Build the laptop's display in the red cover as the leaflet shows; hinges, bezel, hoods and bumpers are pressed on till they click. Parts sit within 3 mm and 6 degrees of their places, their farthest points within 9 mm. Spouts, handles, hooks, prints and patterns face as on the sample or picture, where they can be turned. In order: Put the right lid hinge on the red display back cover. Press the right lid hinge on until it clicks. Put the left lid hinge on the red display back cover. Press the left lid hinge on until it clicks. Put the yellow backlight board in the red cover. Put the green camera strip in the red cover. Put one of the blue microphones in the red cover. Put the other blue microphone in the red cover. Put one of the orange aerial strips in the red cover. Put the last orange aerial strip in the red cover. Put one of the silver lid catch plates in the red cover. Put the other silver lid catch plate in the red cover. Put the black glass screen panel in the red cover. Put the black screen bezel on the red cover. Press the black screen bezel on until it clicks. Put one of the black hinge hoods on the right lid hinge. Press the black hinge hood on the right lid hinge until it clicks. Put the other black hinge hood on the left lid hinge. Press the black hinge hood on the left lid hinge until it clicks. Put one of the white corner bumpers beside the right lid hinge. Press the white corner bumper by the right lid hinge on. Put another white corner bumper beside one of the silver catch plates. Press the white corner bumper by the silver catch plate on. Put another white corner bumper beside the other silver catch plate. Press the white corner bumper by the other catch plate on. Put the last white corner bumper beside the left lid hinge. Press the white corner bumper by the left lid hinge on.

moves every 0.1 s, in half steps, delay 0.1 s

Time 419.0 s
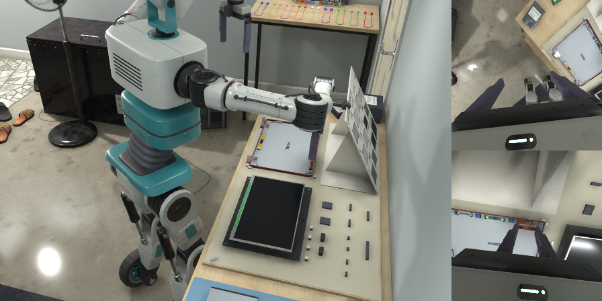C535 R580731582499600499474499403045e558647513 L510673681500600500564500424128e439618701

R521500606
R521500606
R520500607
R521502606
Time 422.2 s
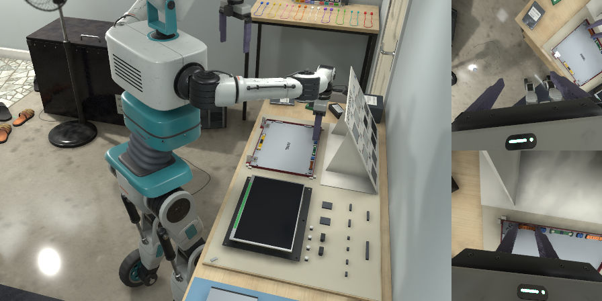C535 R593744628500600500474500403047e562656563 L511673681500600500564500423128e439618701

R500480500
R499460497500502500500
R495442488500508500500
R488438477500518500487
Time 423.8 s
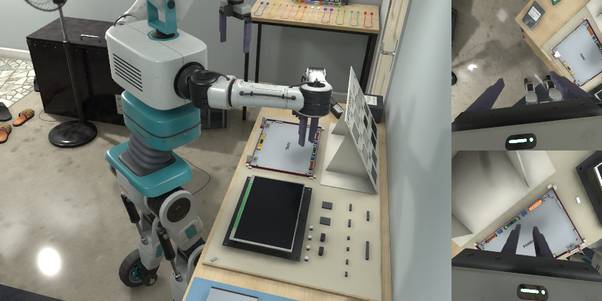C535 R576731595500600500411500454034e562646525 L511673681500600500564500423128e439618701

R472500448499536502500
R474500449499538502500
R472500448499538502500
R473500446500538500500
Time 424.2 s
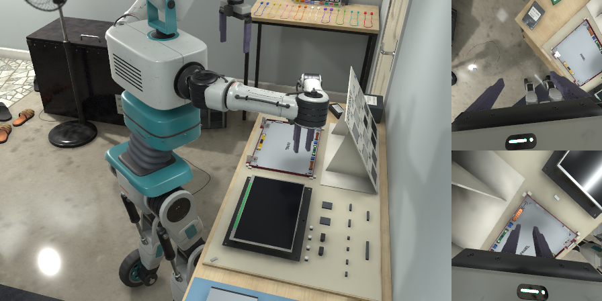C535 R570731583500600500402500481034e558647512 L511673681500600500564500424128e439618701

R475500447500538500500
R472502448499538502500
R472502448499538502500
R472502448500536500500
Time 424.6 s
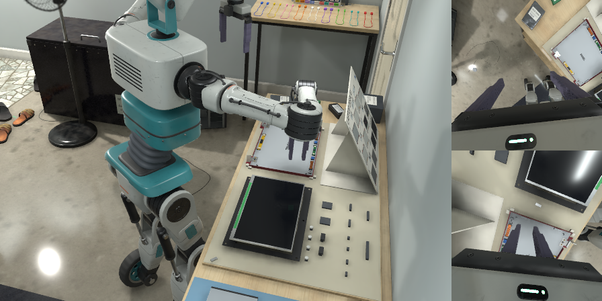C535 R564731571500600500401500511034e551649500 L511673681500600500564500424128e439618701

R473510446500534500500
R476522450499530502500
R482534462499518502500
R489538478498508499500
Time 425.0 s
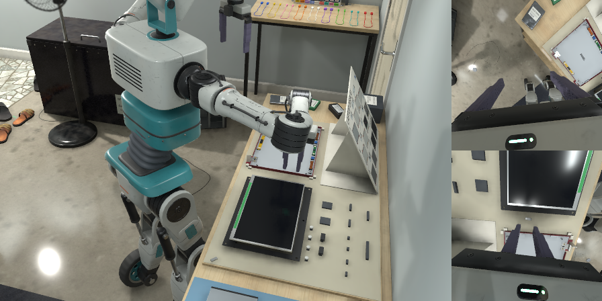C535 R559734560500600500406500534034e542651489 L511673681500600500564500423128e439618701

R494528490
R498514495
R501508498
R500504500
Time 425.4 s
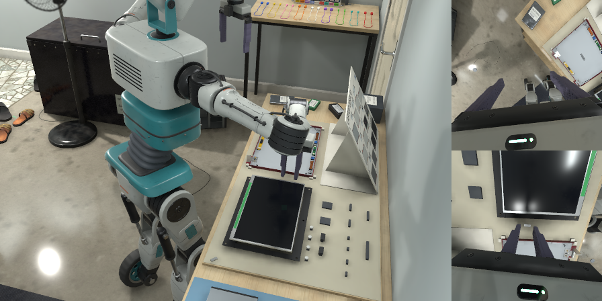C535 R558740558500600500407501536034e540651488 L511673681500600500564500424128e439618701

hold
hold
R500502500
R500510500
R499520502
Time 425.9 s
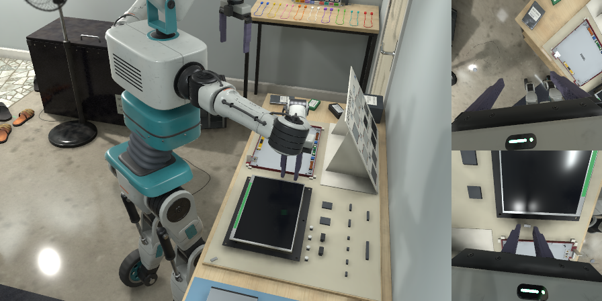C535 R558740558500600500407501536034e540651488 L511673681500600500564500423128e439618701

R497522501
R497518501
R500510500502500501500
R500504500
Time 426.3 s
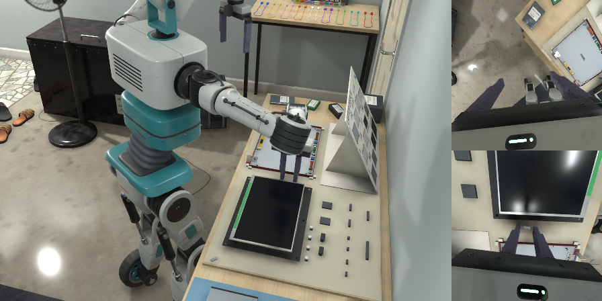C535 R557745558500600500407500536034e541652489 L511673681500600500564500423128e439618701

hold
hold
R500500500500500500482
hold
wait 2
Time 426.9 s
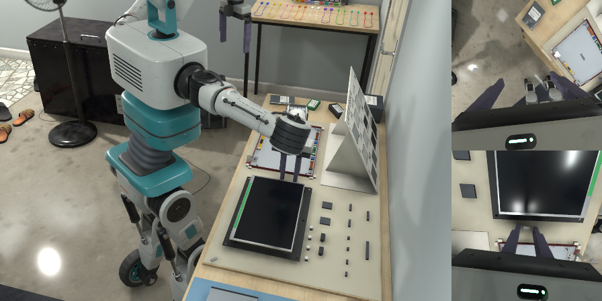C535 R557745558500600500407500536026e541652489 L511673681500600500564500423128e439618701

hold
hold
R500500500500500500496
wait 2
R500482500
R502460501
R504440509500494500500
